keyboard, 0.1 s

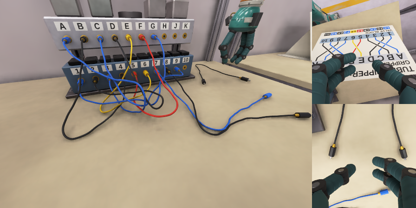R 279 105 436, 1 100 0, 98 -1 22, 27, tips 0 -22 146, 12 22 147, -12 22 147. L -480 -164 -97, -1 100 -2, -100 -1 -4, 27, tips 0 22 146, 12 -21 147, -12 -21 147. Base. Head -20 35. Camera 198, 0 58 81, 100 0 0

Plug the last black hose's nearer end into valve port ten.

R> a20 f1 s3 e6 x1
